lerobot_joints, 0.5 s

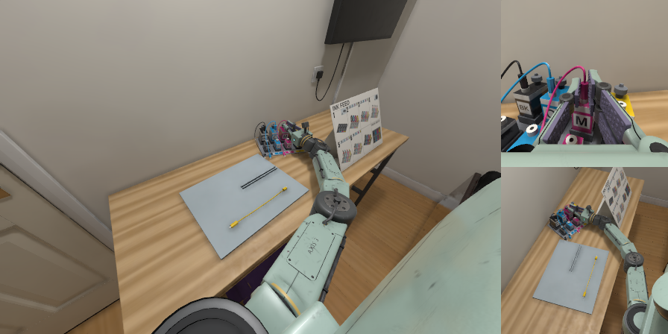R joints 80 82 -94 38 13 36 -108, 813 -632 108, 99 -11 3, -11 -99 2, 11. Torso joints 589. Base. Head -32 41. Camera 227 -43 526, 64 -39 -66, -52 -85 0
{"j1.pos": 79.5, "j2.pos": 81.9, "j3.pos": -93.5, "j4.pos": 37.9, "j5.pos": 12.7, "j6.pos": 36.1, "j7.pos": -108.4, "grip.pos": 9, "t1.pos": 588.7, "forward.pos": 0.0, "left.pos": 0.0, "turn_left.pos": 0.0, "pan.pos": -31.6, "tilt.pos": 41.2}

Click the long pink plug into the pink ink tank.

{"j1.pos": 80.0, "j2.pos": 82.8, "j3.pos": -94.2, "j4.pos": 39.0, "j5.pos": 12.3, "j6.pos": 35.3, "j7.pos": -107.1, "grip.pos": 6, "t1.pos": 588.4, "forward.pos": -0.1, "left.pos": 0.2, "turn_left.pos": 0.0, "pan.pos": -31.6, "tilt.pos": 41.2}
